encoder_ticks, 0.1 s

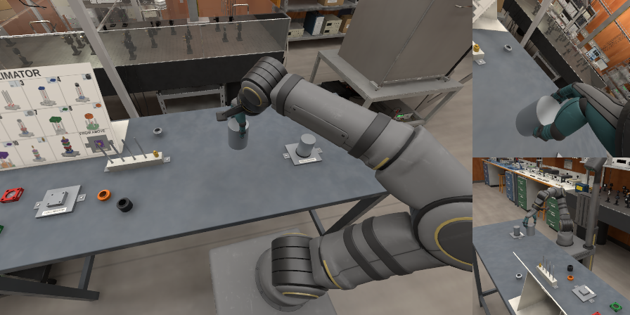R joints -70 -38 -41 117 -45 62 38, 404 39 180, 0 1 -100, 100 2 0, 52, tips 13 8 105, 19 74 108, 4 71 105. Torso joints 455. Base. Camera 13 141 541, 61 -15 -78, -23 -97 0
1246,1619,1576,3374,1531,2757,2478,52,13,8,105,19,74,108,4,71,105,455,0,0,2048

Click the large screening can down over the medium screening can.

1333,1592,1563,3369,1487,2796,2508,37,14,46,94,18,62,108,4,46,97,454,0,0,2048
